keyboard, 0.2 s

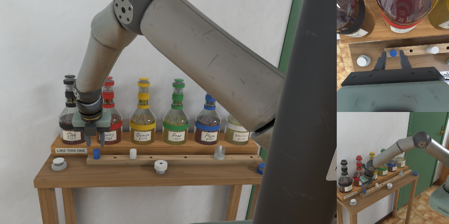R -224 407 746, -3 94 34, 99 0 10, 34. Base. Camera 1228, 2 35 94, 100 -6 0

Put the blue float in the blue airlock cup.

> f10 w1
